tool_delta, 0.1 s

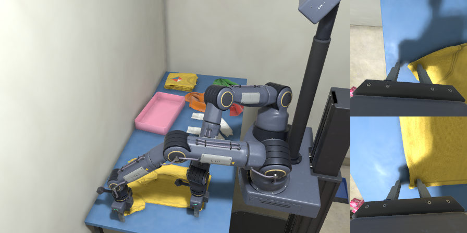R 64 1142 834, 0 100 0, 27 0 96, 43. L -254 1145 819, 0 100 1, 27 -1 96, 46. Base. Camera 1159, -2 60 80, 100 3 0

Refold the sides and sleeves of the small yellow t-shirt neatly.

R500500503 L500500503500500500500 B500500500
